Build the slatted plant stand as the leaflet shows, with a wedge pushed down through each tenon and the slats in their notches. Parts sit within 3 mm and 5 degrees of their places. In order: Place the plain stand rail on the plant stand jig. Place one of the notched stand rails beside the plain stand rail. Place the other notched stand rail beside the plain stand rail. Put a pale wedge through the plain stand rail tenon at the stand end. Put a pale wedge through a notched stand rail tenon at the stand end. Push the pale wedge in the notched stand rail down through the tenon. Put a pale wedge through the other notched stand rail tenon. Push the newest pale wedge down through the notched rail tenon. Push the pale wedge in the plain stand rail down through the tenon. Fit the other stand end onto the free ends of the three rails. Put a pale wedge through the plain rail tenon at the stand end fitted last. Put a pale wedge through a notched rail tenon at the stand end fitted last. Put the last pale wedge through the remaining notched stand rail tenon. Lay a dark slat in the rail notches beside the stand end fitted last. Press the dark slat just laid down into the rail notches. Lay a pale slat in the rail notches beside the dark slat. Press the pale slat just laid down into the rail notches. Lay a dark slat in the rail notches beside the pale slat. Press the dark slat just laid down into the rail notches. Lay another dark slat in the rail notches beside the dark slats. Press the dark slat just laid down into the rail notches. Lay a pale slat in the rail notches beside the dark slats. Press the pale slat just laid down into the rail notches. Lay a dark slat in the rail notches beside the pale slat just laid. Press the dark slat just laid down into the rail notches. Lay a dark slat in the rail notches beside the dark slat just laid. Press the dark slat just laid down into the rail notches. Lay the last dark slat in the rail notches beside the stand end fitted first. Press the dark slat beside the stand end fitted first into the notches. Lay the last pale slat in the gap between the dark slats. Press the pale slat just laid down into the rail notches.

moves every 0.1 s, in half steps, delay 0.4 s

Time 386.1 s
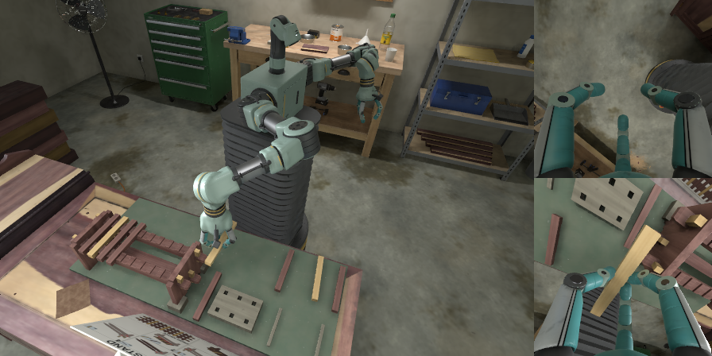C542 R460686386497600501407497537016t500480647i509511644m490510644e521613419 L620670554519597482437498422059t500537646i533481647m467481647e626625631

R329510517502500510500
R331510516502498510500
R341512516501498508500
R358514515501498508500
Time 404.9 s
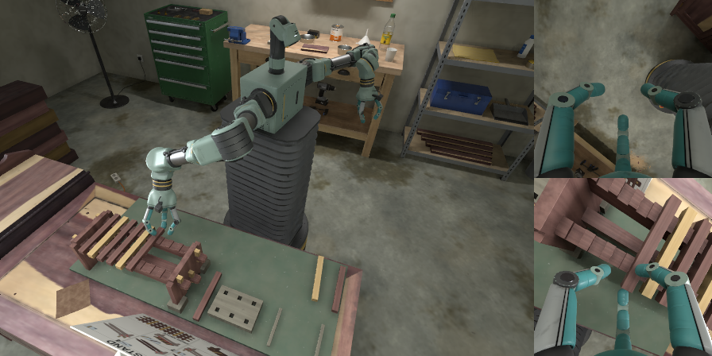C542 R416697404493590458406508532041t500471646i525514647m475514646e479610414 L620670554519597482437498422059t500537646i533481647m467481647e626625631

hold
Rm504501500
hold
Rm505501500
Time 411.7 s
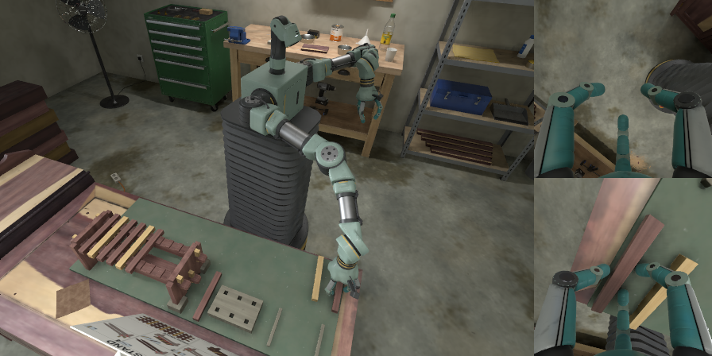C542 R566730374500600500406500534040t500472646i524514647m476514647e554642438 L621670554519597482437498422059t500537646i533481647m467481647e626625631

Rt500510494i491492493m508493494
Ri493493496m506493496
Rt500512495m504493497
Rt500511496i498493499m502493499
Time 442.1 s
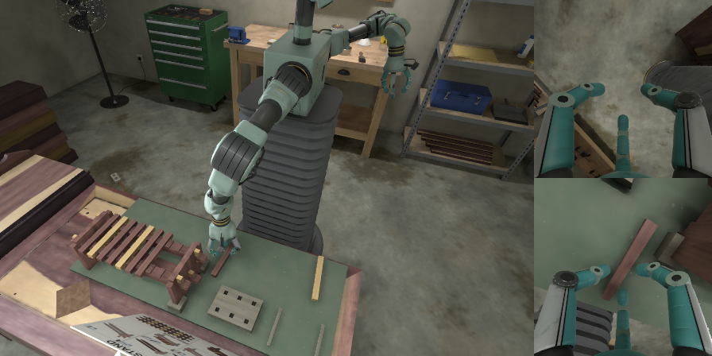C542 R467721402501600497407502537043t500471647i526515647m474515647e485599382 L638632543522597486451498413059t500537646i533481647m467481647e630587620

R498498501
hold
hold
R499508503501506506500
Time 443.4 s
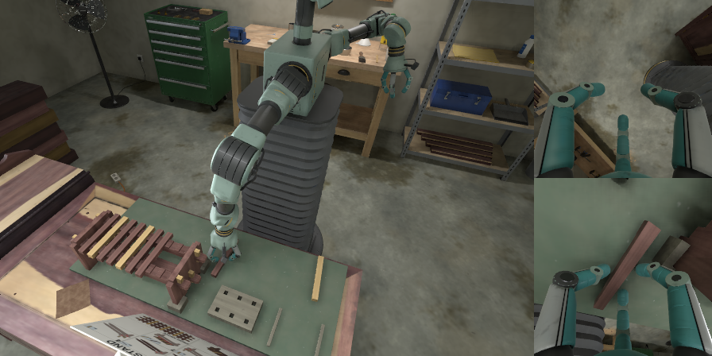C542 R466729402491600504409490540043t500471647i526515646m474515647e483603383 L638632543522597486451498413059t500537646i533481647m467481647e630587620

Rt500512500i490494500m510494500
Rt500512500i490494500m511494500
Rt500505500i495497500m505497500
Rt500503497i497497497m503497497
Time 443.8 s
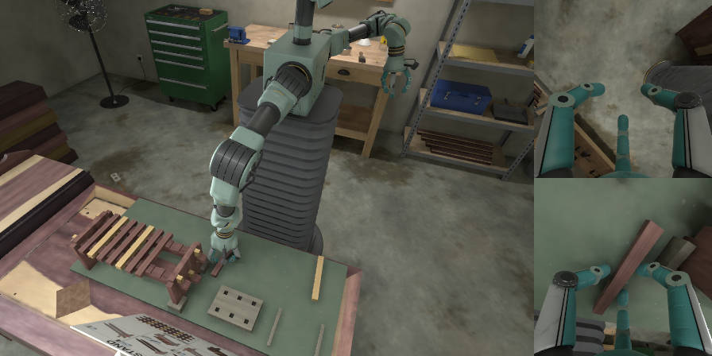C542 R466730402491599504409490540042t500471647i525515646m475514647e483605383 L638632543522597486451498413059t500537646i533481647m467481647e630587620

Rt500507496i493494495m506494495
Rt500509495i491493494m509493494
Ri494494497m506494496
Rt500511495i497494498m504494498
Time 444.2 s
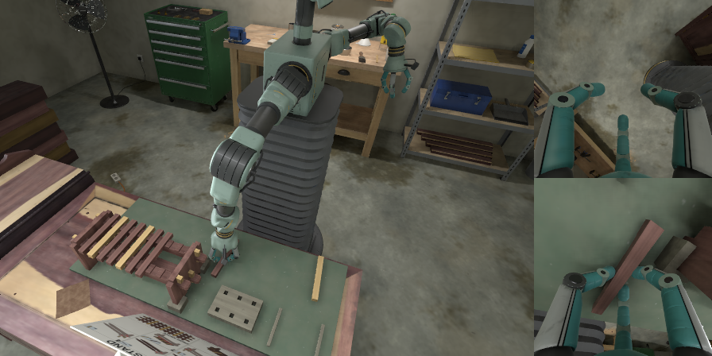C542 R466730402491600504409490540026t500478647i518511647m483511647e483604383 L638632543522597486451498413059t500537646i533481647m467481647e630587620

Ri499494499m501493499 L499498503
Rt500511496i500493499
hold
Rm500492499
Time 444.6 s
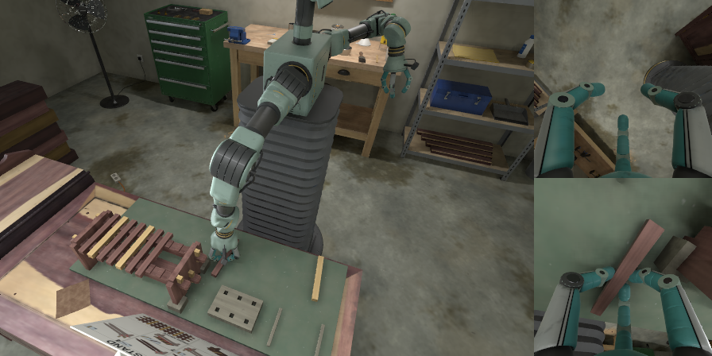C542 R466730402491599504409490540019t500478646i512510644m488510643e483605383 L638632543522597486451498413059t500537646i533481647m467481647e630587620

hold
hold
Rt500510496i494495497m506495496
R498494501
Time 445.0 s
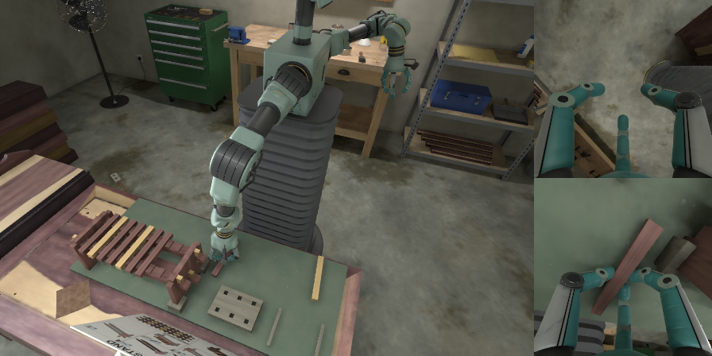C542 R466730402491599504409490540019t500478646i513509644m488509644e483605383 L638632543522597486451498413059t500537646i533481647m467481647e630587620

R498480501
R499460503t500511496i498495498m502495498
R504428505
R511400506
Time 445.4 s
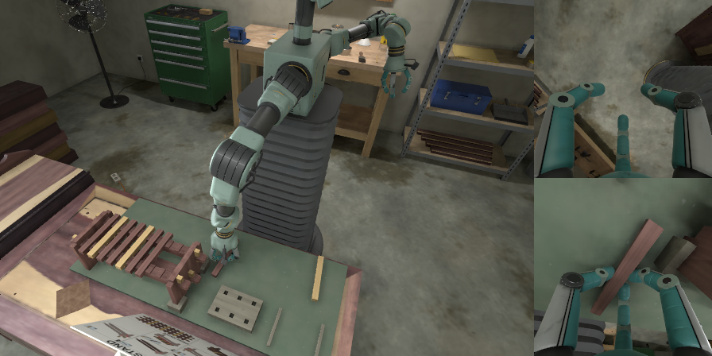C542 R466730402491599504409490540017t500478646i511509643m490509643e483605383 L638632543522597486451498413059t500537646i533481647m467481647e630587620

R518372507
R524358509
R515362504498500496500e556374504
R501376497497500493500e545394513
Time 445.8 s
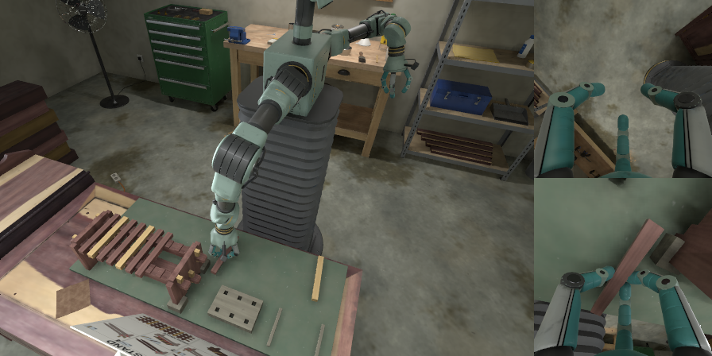C542 R467721402491599504409490540016t500478647i510509643m491509643e487597381 L638632543522597486451498413059t500537646i533481647m467481647e630587620

R471402482494498485500e522424515
R443426470491498480500e505462511
R411454455490498472500e483512501
R389474443488496466500e463558494
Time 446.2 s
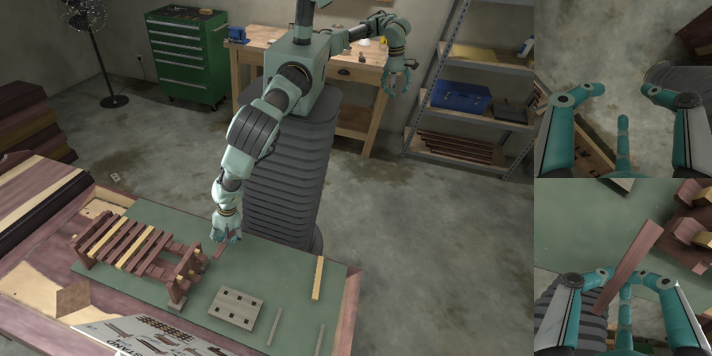C542 R470699402492600502409491540016t500478647i510509643m491509643e496577381 L638632543522597486451498413059t500537646i533481647m467481647e630587620

R370488436487496460500e435596495
R362496433484496459500
R369502434484496459500
R384510439483496461500
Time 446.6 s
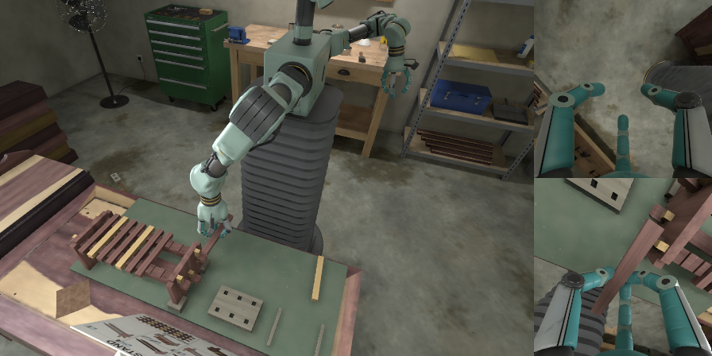C542 R458690395505600496408506539016t500478647i510509643m491509643e494575382 L638633543522597486451498413059t500537646i533481647m467481647e630588620

R416524456487494469500
R446536471491496478500
R472538486493498488500
R489532494
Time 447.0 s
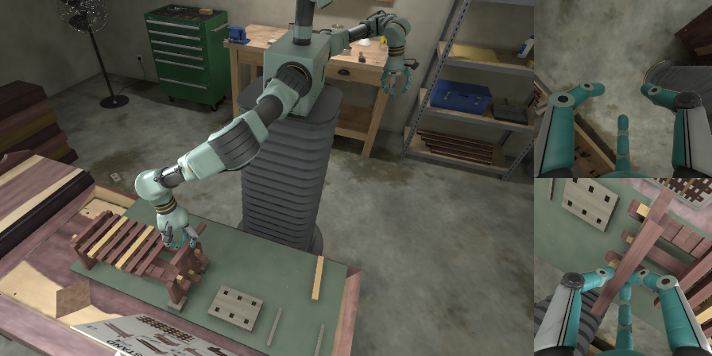C542 R437689384528595489411530535016t500478647i510509643m491509643e480597384 L638632543522597486451498413059t500537646i533481647m467481647e630587620

R497520499
hold
R498502501
hold
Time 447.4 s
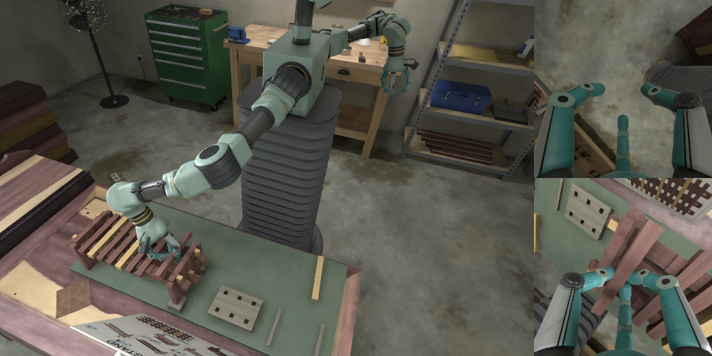C542 R431695380538592487414540532016t500478647i510509643m491509643e472613389 L638632543522597486451498413059t500537646i533481647m467481647e630588621

hold
hold
hold
hold
R499496503
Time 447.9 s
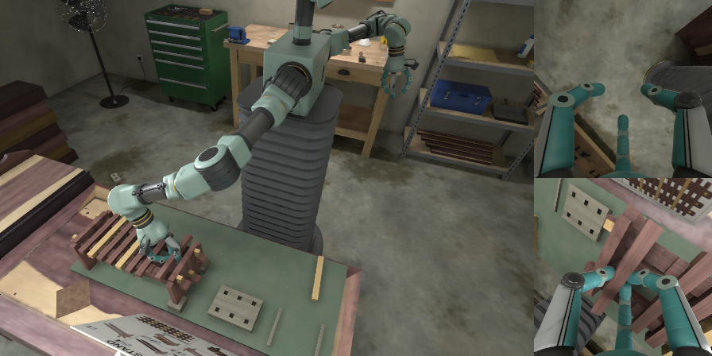C542 R431697379538592486414540532016t500478647i510509643m491509643e472614389 L638632543522597486451498413059t500537646i533481647m467481647e630587620

hold
hold
R499496503
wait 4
R498506501501500497500
R496516502
R496520502
R494516502
R495510504e493502505
R495504504t500508497i498496499m502496499
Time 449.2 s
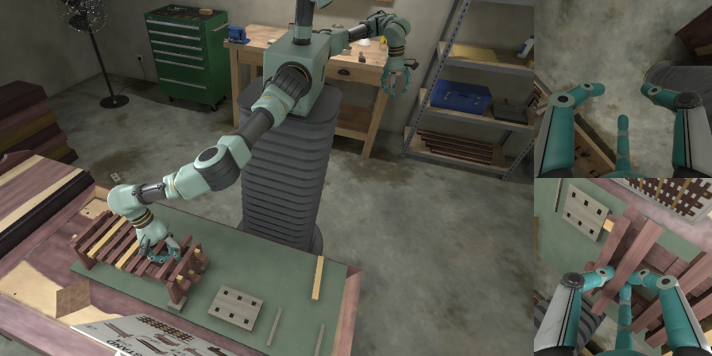C542 R431698379538591486415541532016t500478647i510509643m491509643e471615390 L638632543522597486451498413059t500537646i533481647m467481647e630587620

Rt500503499i499499500m501499500
Rt500499500i501500500m499500500
Rt500498500i502501500m498501500
Rt500497500i504501500m496501500
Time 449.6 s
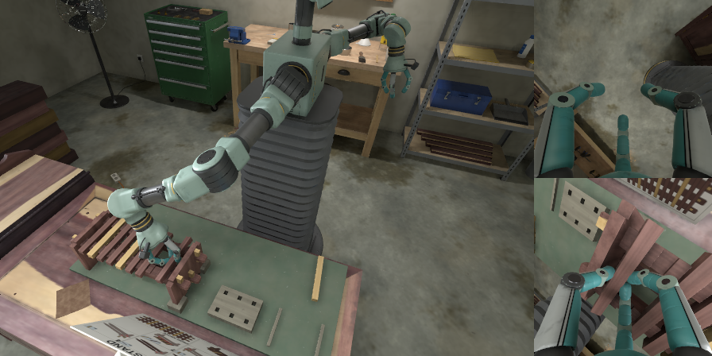C542 R430700380539591486415541532016t500478647i510509643m491509643e470616391 L638632543522597486451498413059t500537646i533481647m467481647e630587620

Rt500497499i504502500m496502500
R499498503
Rt500499500i505502501m495502501
Ri507501502m493501502
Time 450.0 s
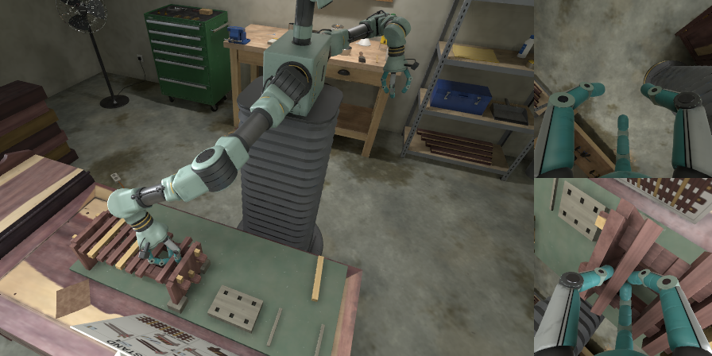C542 R430700380539591486415541532021t500475647i511511643m489511643e470616391 L638632543522597486451498413059t500537646i533481647m467481647e630587620

Ri507501503m493501503
R497494503i505501502m494501502
R492480506i503501501m496501502
R490466513496500502500t500498500i504501501m496502501
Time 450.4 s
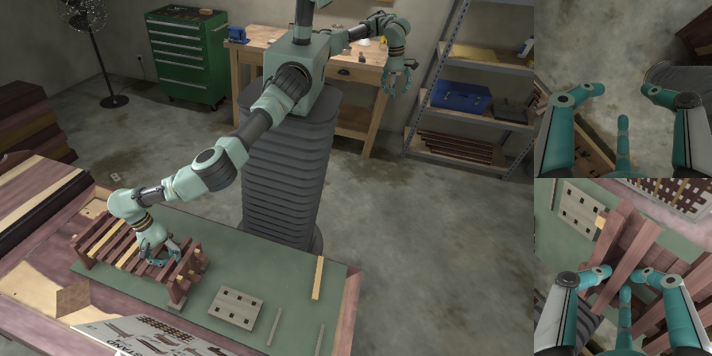C542 R430700380539591486415541532030t500473647i517513644m484512644e470616391 L638632543522597486451498413059t500537646i533481647m467481647e630587620

R504460529485500506500m497501501
R526464550472500512500i503501500
R550470570460500517500
R566474583450502521500m499500500
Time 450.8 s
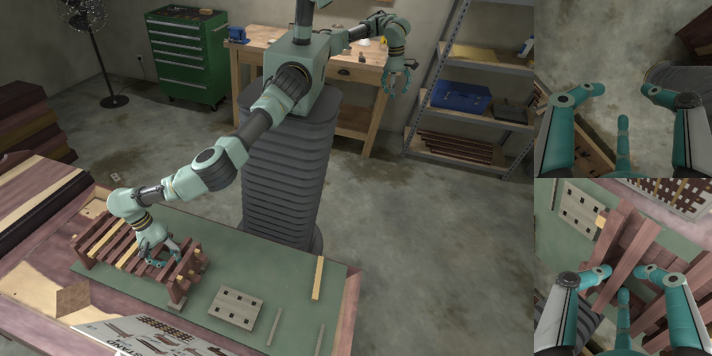C542 R429698380538591486415541532037t500473647i522514646m477514646e470615391 L638632543522597486451498413059t500537646i533481647m467481647e630587620

R566482583451502523500
R557494571459502520500
R536508548471500514500
R516524522
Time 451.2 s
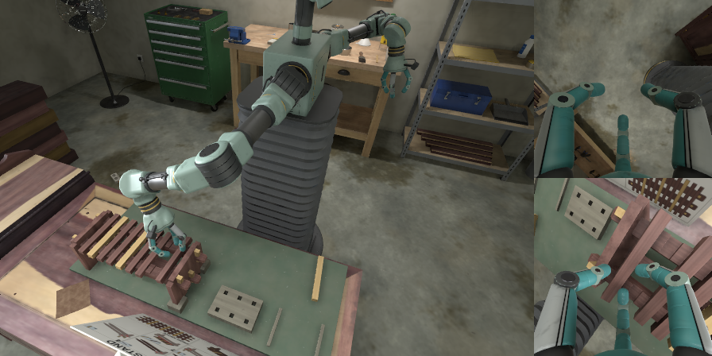C542 R435693389531590468411539525041t500471647i525514646m476514647e475608387 L638632543522597486451498413059t500537646i533481647m467481647e630587620

R503526501
R494518487
R493506483500500500500
R493500483
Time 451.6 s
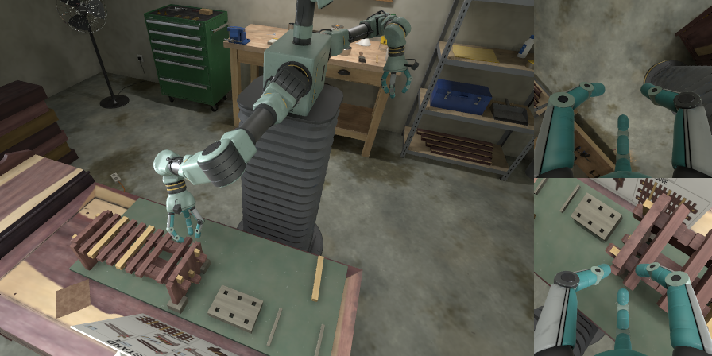C542 R442693397522584450408534518042t500471647i525515646m475514647e475609387 L638632543522597486451498413059t500537646i533481647m467481647e630587620

R493498488
hold
hold
R497498499
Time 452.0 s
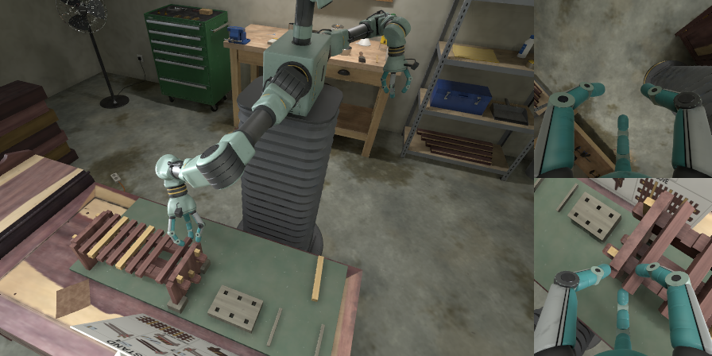C542 R442696395522584450408534518042t500471647i525515646m475514647e475610387 L638632543522597486451498413059t500537646i533481647m467481647e630587620

Rm503501499
Rm503502499
Rm504502499
Rm505502499
hold
Rm506502499
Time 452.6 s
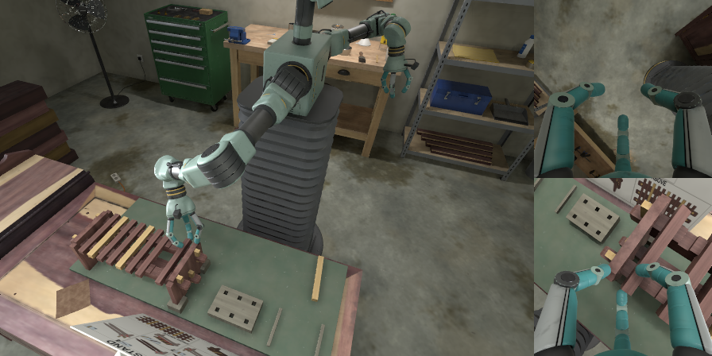C542 R441696394522584450408534518043t500471647i525515646m472514647e475610387 L638632543522597486451498413059t500537646i533481647m467481647e630587620

hold
R498498501m507502499
R500492511
R504486520m507502499
R502476514m507501499
R497472499m503500500
R486474471m498498501
R477480447m496498501
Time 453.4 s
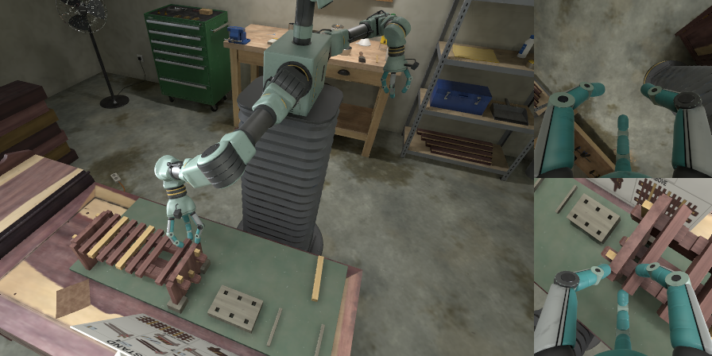C542 R442695395522584450408534518041t500471647i525515646m476516646e475609387 L638632543522597486451498413059t500537646i533481647m467481647e630587620

R467484423m496499500
R463488414
R467496423
R474506444
